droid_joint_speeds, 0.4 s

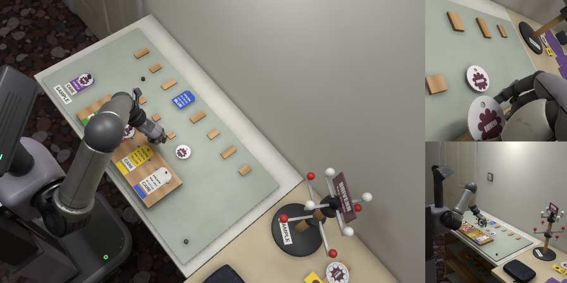R joints 146 -4 35 114 116 64 -37, 433 -53 87, 2 -2 -100, 43 -90 2, 34, tips 12 7 104, 12 71 105, 5 37 60, -8 34 54. Torso joints 706. Base. Camera 109 -529 1314, 35 25 -90, 76 -64 11

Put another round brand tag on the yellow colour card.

[0.15, 0.03, 0.10, 0.30, 0.02, -0.03, 0.19, 0.61, 0.000, 0.000, 0.000, 0.000, 0.000, 0.000, 0.000, 0.000, 0.000, 0.000, 0.000, 0.000, 0.000, 0.000, 0.000, 0.000]
